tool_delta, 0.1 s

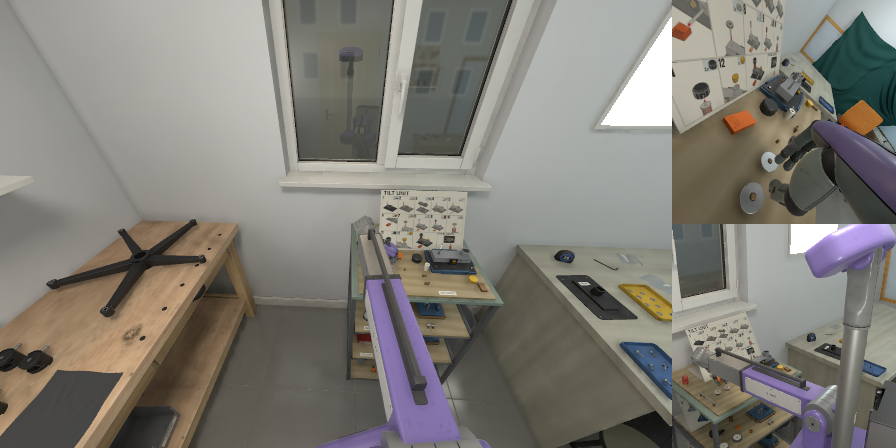R 224 721 708, 1 100 0, 100 -1 -5, 20, tips 15 30 122, 23 65 123, 6 65 123, -9 32 78, -18 32 70. Base. Camera 798, 0 59 81, 100 0 0

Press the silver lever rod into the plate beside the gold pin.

R500439511501500500501t500500500i500500500m500500500r500500500l500500501 B500500500
